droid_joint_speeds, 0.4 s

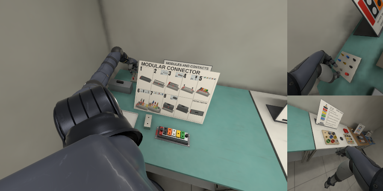R joints 19 123 -17 133 93 -42 42, 409 -364 337, 0 0 -100, 100 0 0, 96, tips 15 -12 123, 21 106 124, 4 106 125, -13 107 122, -28 104 102. L joints 2 54 32 57 61 -62 -32, 410 743 71, 0 0 -100, -96 -29 0, 7, tips 15 -31 124, 16 -62 125, 7 -44 75, -10 -40 66, -22 -39 60. Torso joints 738. Base. Head 59 49. Camera 92 67 647, 34 56 -75, 85 -52 0

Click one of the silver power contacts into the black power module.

[-0.01, 0.00, 0.01, 0.00, 0.00, 0.00, 0.00, 0.00, 0.000, 0.000, 0.000, 0.000, 0.000, 0.000, 0.000, 0.000, 0.000, 0.000, 0.000, 0.000, 0.000, 0.000, 0.000, 0.07, 0.00, -0.05, -0.08, 0.00, 0.03, -0.04, 0.93, 0.000, 0.000, 0.000, 0.000, 0.000, 0.000, 0.000, 0.000, 0.000, 0.000, 0.000, 0.000, 0.000, 0.000, 0.000, 0.000, 0.000, 0.000, 0.000, 0.00, 0.00]
